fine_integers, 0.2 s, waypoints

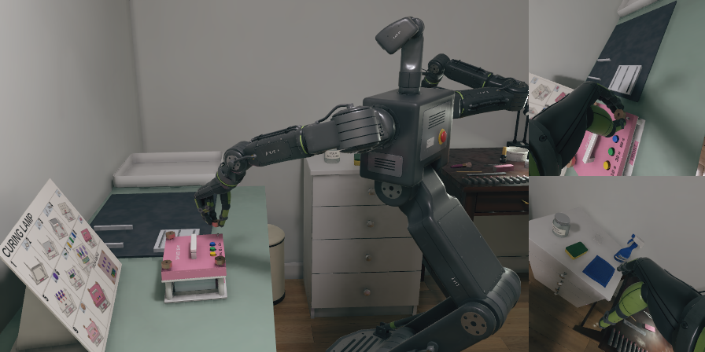R 219 -565 259, 2 -1 -100, 74 -67 2, 96, tips 15 -12 123, 21 106 124, 4 106 125, -13 107 122, -28 104 102. L 289 545 133, 1 0 -100, -100 -2 -1, 16, tips 15 -31 124, 24 -61 126, 6 -63 125, -10 -42 56, -22 -42 51. Base. Camera -604 1419 661, 61 -73 -31, -77 -63 -2
21918,-56489,25861,28528,12743,215,9600,1501,-1208,12305,2111,10567,12423,395,10635,12531,-1254,10673,12161,-2815,10439,10221,28932,54517,13282,-22440,21919,-67,1578,1495,-3112,12438,2388,-6122,12553,583,-6259,12514,-1049,-4245,5593,-2207,-4196,5094,0,0,0

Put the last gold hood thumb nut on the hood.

21942,-56466,25867,28528,12744,197,9600,1492,-1200,12307,2113,10562,12425,393,10631,12533,-1256,10666,12164,-2816,10434,10224,28900,54527,13065,-22435,21925,-64,130,1692,-4803,11933,2194,-5260,12255,579,-5496,12238,-1071,-4269,5572,-2136,-4111,5146,1,3,-1
